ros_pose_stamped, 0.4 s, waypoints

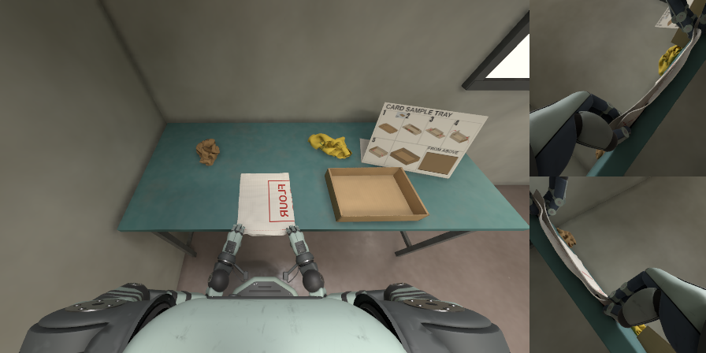R 367 -100 813, 75 16 -64, 60 23 76, 0, tips 13 30 104, 18 41 105, 3 41 106, -11 38 102. L 369 94 809, 76 -16 -63, -60 23 -77, 1, tips 13 -33 102, 17 -47 104, 3 -47 104, -11 -44 103. Base. Head 0 55. Camera 124 0 1547, 57 0 -82, 0 -100 0
right_pose: {position: {x: 0.3668, y: -0.1004, z: 0.8126}, orientation: {x: 0.534, y: 0.731, z: 0.317, w: 0.281}}
right_gripper: {position: 0.0000}
right_thumb: {thumb_x: 0.0132, thumb_y: 0.0299, thumb_z: 0.1039}
right_index: {index_x: 0.0181, index_y: 0.0413, index_z: 0.1053}
right_middle: {middle_x: 0.0032, middle_y: 0.0410, middle_z: 0.1062}
right_ring: {ring_x: -0.0106, ring_y: 0.0383, ring_z: 0.1023}
left_pose: {position: {x: 0.3689, y: 0.0945, z: 0.8093}, orientation: {x: -0.534, y: 0.729, z: -0.318, w: 0.286}}
left_gripper: {position: 0.0006}
left_thumb: {thumb_x: 0.0132, thumb_y: -0.0334, thumb_z: 0.1023}
left_index: {index_x: 0.0170, index_y: -0.0466, index_z: 0.1042}
left_middle: {middle_x: 0.0032, middle_y: -0.0466, middle_z: 0.1041}
left_ring: {ring_x: -0.0105, ring_y: -0.0443, ring_z: 0.1026}
base: {forward: 0.0000, left: 0.0000, turn_left: 0.000}
head: {pan: 0.000, tilt: 0.959}

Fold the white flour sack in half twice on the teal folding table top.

right_pose: {position: {x: 0.3688, y: -0.1004, z: 0.8126}, orientation: {x: 0.535, y: 0.734, z: 0.313, w: 0.276}}
right_thumb: {thumb_x: 0.0192, thumb_y: 0.0719, thumb_z: 0.0769}
right_index: {index_x: 0.0144, index_y: 0.0147, index_z: 0.0888}
right_middle: {middle_x: 0.0055, middle_y: 0.0252, middle_z: 0.0962}
right_ring: {ring_x: -0.0106, ring_y: 0.0382, ring_z: 0.1023}
left_pose: {position: {x: 0.3709, y: 0.0945, z: 0.8073}, orientation: {x: -0.534, y: 0.729, z: -0.318, w: 0.286}}
left_gripper: {position: 0.0000}
left_thumb: {thumb_x: 0.0135, thumb_y: -0.0375, thumb_z: 0.1015}
left_index: {index_x: 0.0174, index_y: -0.0425, index_z: 0.1034}
left_middle: {middle_x: 0.0037, middle_y: -0.0444, middle_z: 0.1045}
left_ring: {ring_x: -0.0106, ring_y: -0.0416, ring_z: 0.1016}
base: {forward: 0.0002, left: 0.0000, turn_left: 0.000}
